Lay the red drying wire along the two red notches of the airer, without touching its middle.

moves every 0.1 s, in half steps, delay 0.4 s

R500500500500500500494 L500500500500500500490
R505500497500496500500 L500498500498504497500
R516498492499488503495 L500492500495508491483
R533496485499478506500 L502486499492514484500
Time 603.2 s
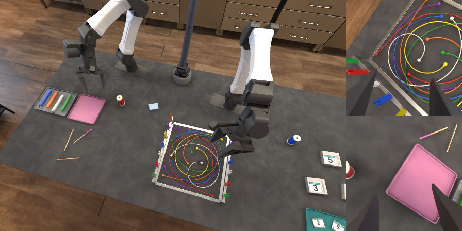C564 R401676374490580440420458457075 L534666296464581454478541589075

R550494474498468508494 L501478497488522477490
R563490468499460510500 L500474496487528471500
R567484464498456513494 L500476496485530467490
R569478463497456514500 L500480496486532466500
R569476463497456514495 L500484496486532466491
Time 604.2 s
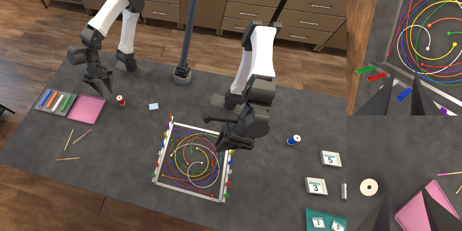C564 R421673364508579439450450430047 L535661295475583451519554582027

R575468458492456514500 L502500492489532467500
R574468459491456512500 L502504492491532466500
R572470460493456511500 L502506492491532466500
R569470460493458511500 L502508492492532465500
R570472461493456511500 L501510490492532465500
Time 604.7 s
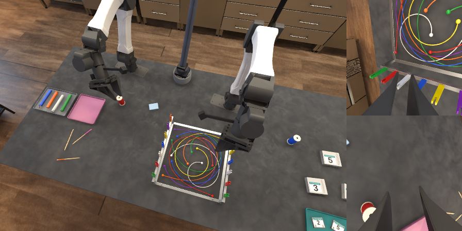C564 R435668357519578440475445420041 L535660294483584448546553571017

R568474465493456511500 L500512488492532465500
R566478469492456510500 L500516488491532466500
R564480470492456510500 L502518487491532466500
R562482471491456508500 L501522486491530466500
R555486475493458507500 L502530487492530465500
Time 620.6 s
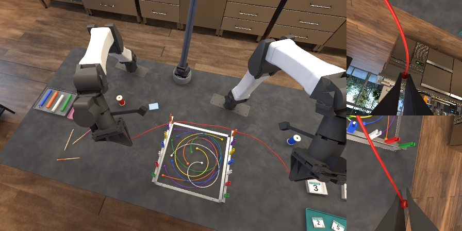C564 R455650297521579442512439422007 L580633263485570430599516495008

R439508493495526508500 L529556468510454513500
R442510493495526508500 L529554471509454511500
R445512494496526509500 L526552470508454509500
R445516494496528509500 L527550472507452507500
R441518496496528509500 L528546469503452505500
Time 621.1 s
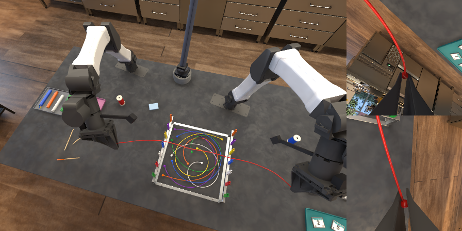C564 R443654295508579440501439421007 L585643258499576435593525528008

R441522496496526509500 L531542467501454502500
R441522496496524509500 L533542466498458497500
R441528499496524509500 L538544467494464494500
R439534500499524510500 L539546469492470491500
R440536502499524510500 L540544470491478489500
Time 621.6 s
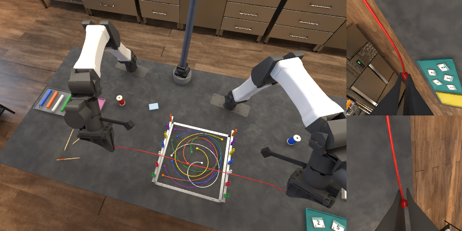C564 R439659294500579439493439421007 L585653256508582443578530554008

R443528502499524510500 L540532470490482487500
R445516503 L542516469
R445506503
hold
hold
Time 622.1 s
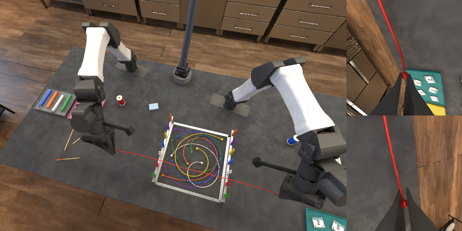C564 R437667293496579439487439422007 L585664255513585449568530567008

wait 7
L545492470
hold
hold
R449494505
hold
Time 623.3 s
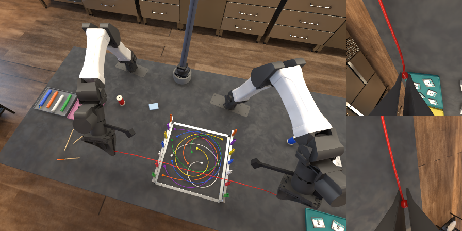C564 R437669293495579438486438422007 L585666255513585449567530568008

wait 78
R450498503 L545492466
R449502501 L544498461
R448506499 L544502461
R448512499 L544506461
R448514499 L545506466
R447516502 L546504467
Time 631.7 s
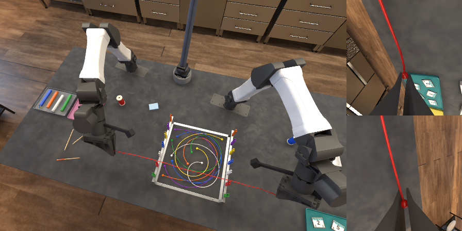C564 R436669293495579438486438423007 L585666255513585449567530568008

L545502470
hold
R448514504
hold
hold
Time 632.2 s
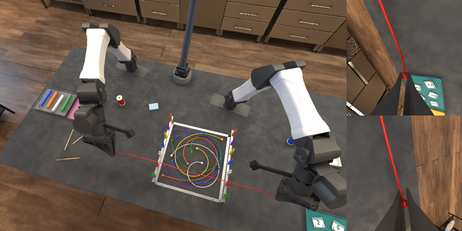C564 R436669292495577437486437424007 L584668254513585449567531568008

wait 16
R448520504 L546502472
R447528502 L546510472
R447536502 L546518472
R449542501 L546520472
R447552502 L546522472
R447560502 L546526472
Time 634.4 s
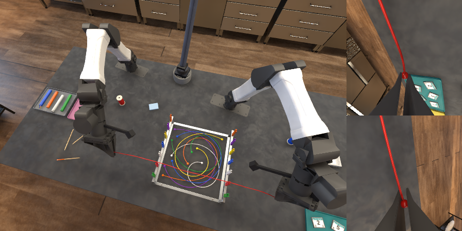C564 R436670292495578437486437424007 L584669254513585449567531568008

R448560504 L546524472
R448554504 L546518472
hold
R448530504
hold
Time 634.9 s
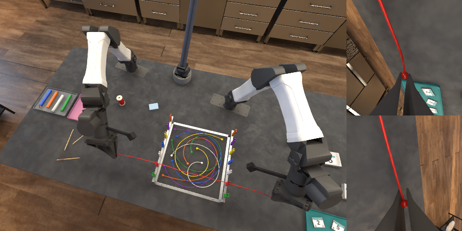C564 R436677292494577437486437424007 L584676254513585449567530568008

hold
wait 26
R459530502 L535498474
R469534500 L526504477
R477538498 L519508481
R485540498 L512508485
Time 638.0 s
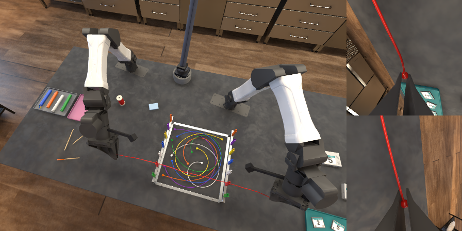C564 R436679292495577436486436424007 L584678254513585449567531568008

R489538497 L512504488
R490536499505508509540 L513500490490490487540
R490530499504506507540 L514494492
R489528502505506504532 L512492493493494493500
R492522502504504502500
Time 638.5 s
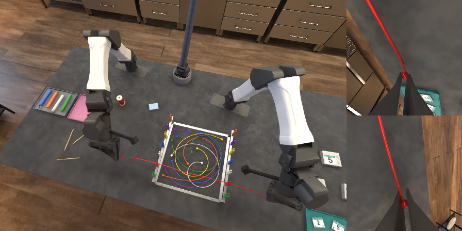C564 R437682291491577437484437424007 L583682253517584448566530569008

R495518503 L508492498
R483516506 L520490495
R470512512 L532488494
R453498522 L552474494
R442476531 L566458492
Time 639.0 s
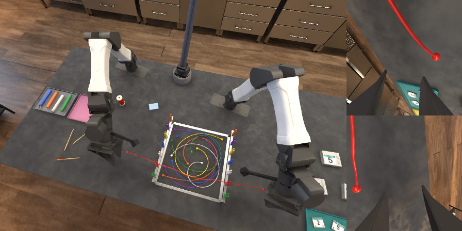C564 R436684291488578438484437424048 L584682252521582447565529570048

R446446538 L566442497
R459426540 L555438506
R475426536 L539448514
R486444530 L527458517
R492466521 L515470512
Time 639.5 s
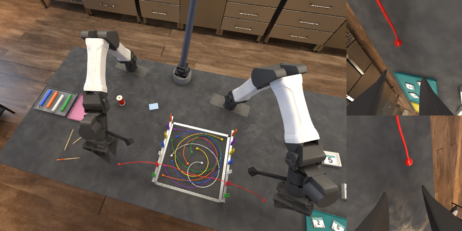C564 R427683295487579440483439423048 L593676252522580445565530570048

hold
hold
hold
R499484503
hold
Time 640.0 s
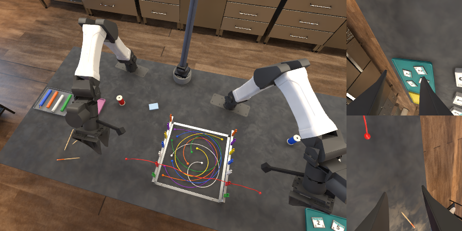C564 R424674300487579440483439423048 L599670254522582447565529571048

hold
hold
hold
hold
hold
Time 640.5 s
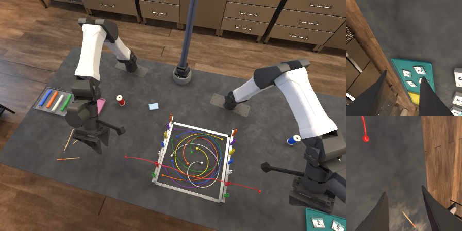C564 R424674300487579440483439423048 L599670254522582447565529571048

hold
hold
hold
hold
hold
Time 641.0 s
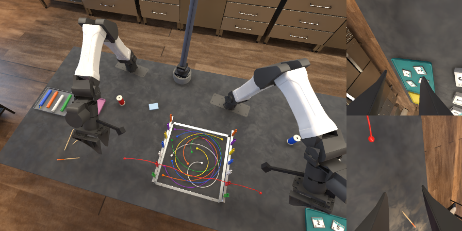C564 R424674300487579440483439423048 L599670254522582447565529571048

hold
hold
hold
hold
hold
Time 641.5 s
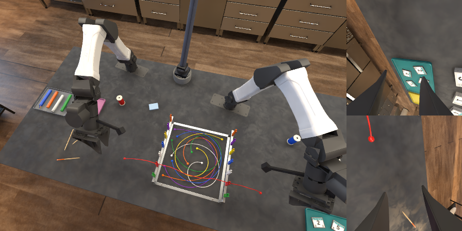C564 R424674300487579440483439423048 L599670254522582447565529571048

done
